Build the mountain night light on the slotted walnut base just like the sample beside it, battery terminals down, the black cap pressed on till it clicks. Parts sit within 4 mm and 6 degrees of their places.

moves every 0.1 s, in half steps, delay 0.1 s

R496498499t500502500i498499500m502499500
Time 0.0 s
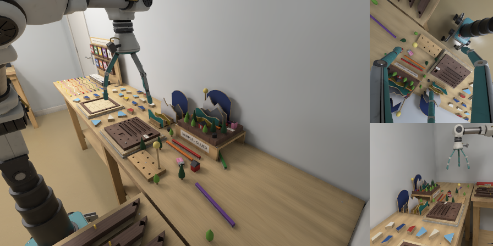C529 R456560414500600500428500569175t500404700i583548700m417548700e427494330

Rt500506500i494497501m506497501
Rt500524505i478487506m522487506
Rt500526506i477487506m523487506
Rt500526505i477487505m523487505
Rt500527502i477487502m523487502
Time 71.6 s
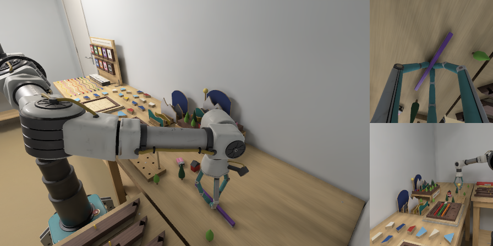C529 R524636358499600501416500446006t500488699i505507697m495507697e440545331

R485436517
R468418539
R448414569500498500500
R431418595
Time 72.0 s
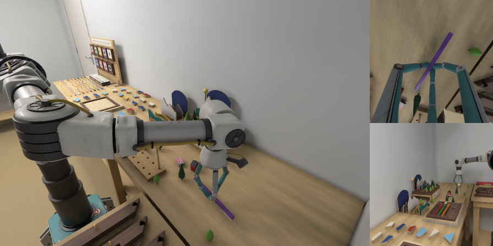C529 R522628361500600501416500446006t500488699i505507697m496507697e438545329

R420424613500496500500
R414430621
R413434624501496502500
R411442624501496502500
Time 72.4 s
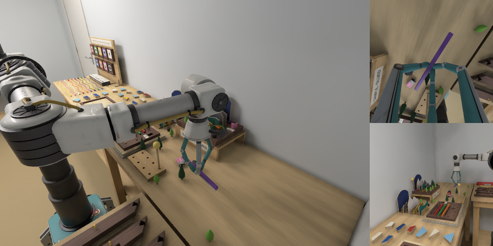C529 R510615378500600501417501444006t500488699i505507697m496507697e436545327

R410452627501496502500
R407464630501496502500
R405476631501496502500
R405484632501496502500
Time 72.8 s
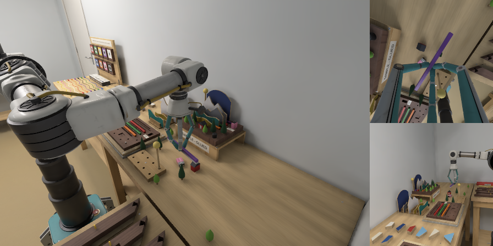C529 R495607399500600500418500442006t500488699i505507697m496507697e439543330

R405492632503496501500
R405496632503496501500
R405498632503496501500
R405500632501494502500
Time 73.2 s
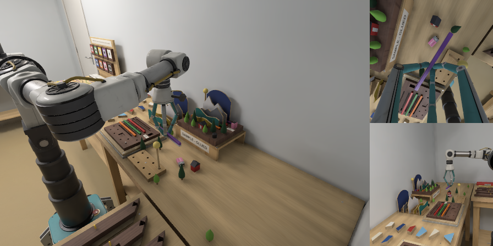C529 R480606421500600500420500440006t500488699i505507697m496507697e447539339

R405504632
R405510632501496502500e554434607
R407516632502496499500e549426617
R409520629502496499500
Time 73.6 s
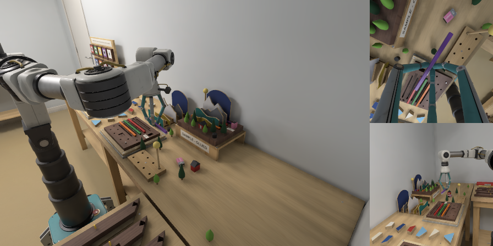C529 R464607444499600500421499438006t500488699i505507697m495507697e458534356

R407526630502496499500
R407530630501496502500
R413534622503496501500
R419540609e516500631
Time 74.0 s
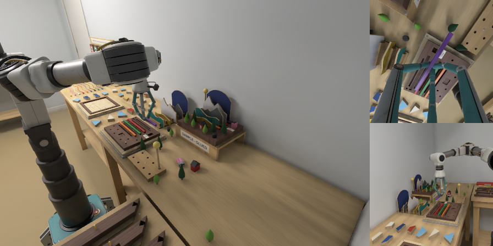C529 R449611466500600500423500436006t500488699i505507697m496507697e466525380

R438548582502498499500
R461554550502498499500
R482548522
R494530506
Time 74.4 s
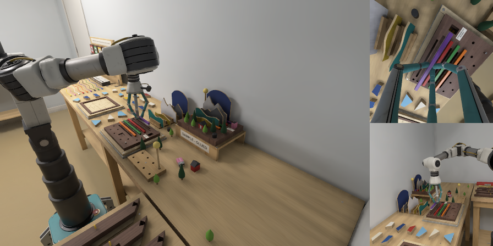C529 R438619482500600500424500435006t500488699i505507697m495507697e468525401

hold
hold
hold
hold
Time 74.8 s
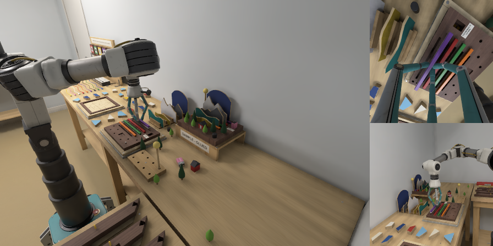C529 R437623482499600501424500435006t500488699i505507697m496507697e468527402

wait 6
R497498499
hold
hold
R497496499503500503500
R497494499509498508500
R499494498511498509500
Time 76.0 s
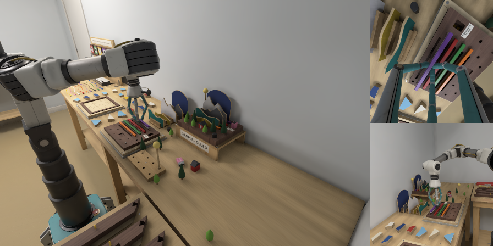C529 R437623482499600501424500435006t500488699i505507697m496507697e468527402

R499500498
R497506499
R496510501
R496510501
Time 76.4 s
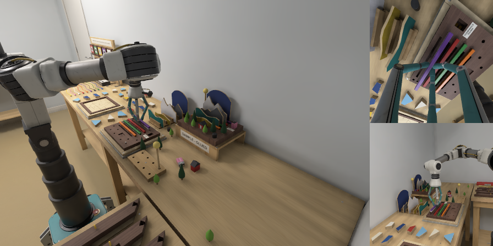C529 R437623482495600506425500434006t500488699i505507697m496507697e468529397

R496508501
R498506501
R501506502
R503506501
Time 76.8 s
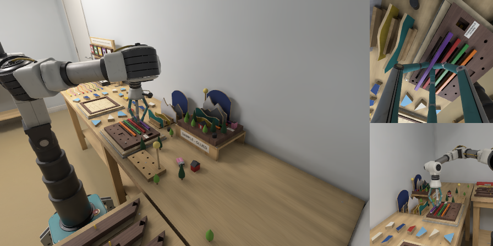C529 R437625482495600506425500434006t500488699i505507697m496507697e469530397

R501506497499500496500
R501506496496500495500
R497506497494500494500
R496506499492500494500
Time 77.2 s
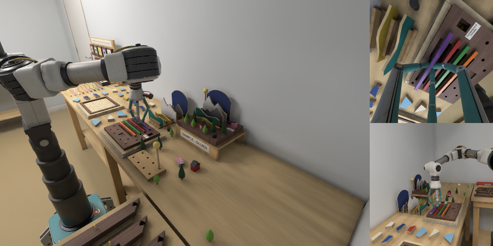C529 R438626482496600506425501434006t500488699i504507697m495506697e469530398

R494506502492500494500
R495506504
R495506504497500497500
R496506501
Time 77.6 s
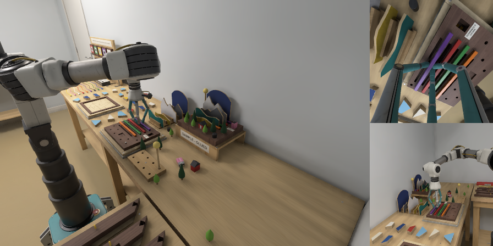C529 R438628482499600501425500434006t500488699i504506697m496506697e469530402

hold
hold
R498498501
hold
hold
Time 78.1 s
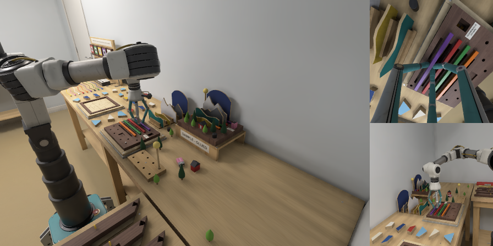C529 R438628482500600501425501434006t500488699i504507697m496507697e469530403

hold
Rt500515495i488489494m512489494
Rt500507498i495495498m505495498
Rt500499500i501500500m499500500
Ri501500500m499500500
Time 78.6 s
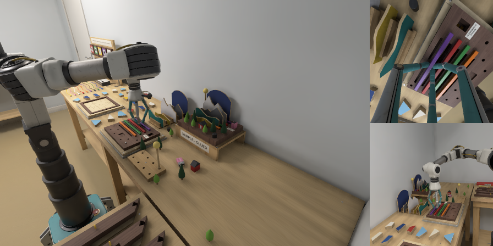C529 R438628482500600501425501434007t500488699i505507698m495507698e469530403

Rt500498500i501501500m499501500
Rt500498500i502501500m498501500
Rt500497500i503501500m497501500
Ri503501500m497501500
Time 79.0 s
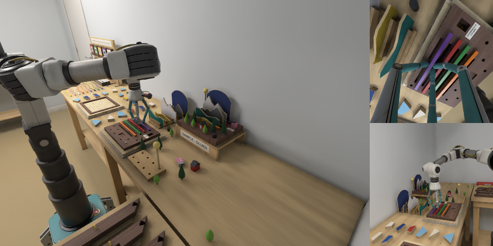C529 R438628482500600501425501434011t500485699i506508697m494508697e469530403

Rt500500499i503501500
Rt500501500m498501500
Ri502501500
hold
Rm500500501
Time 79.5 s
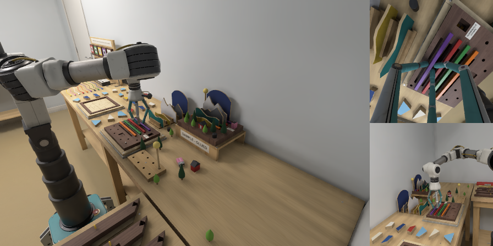C529 R438628482500600501425501434015t500484699i509510697m491509697e469530403

Ri499500500m501500500
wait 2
R497478499
R502458493497502499500
R515434474492504496500t500499500i503500501m497500501
R531422452486508494500i505500501m495500501
R549416428481512493500t500498500i505500502m495500502
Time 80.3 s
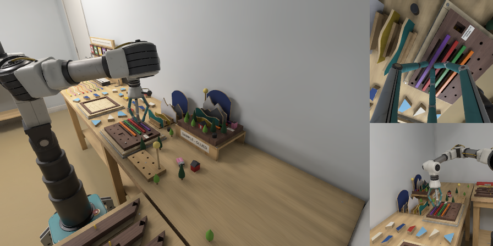C529 R439623481501600500424500435015t500484699i509510697m491509697e468527401

R561414414476514491500i504500501m496500501e489462438
R572422402474516489500i502500501e487464437
R576434396471516488500e487470437
R581452391471518486500e487484439
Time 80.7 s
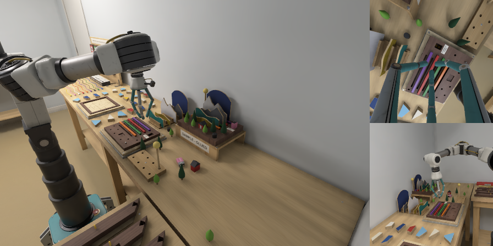C529 R449609467505599488419497441022t500482699i514509699m486509699e467521391

R582470388470518484500i501499500e488492443
R584492386469518482500e490500447
R584512386469516482500
R580536389469516482500m499500500
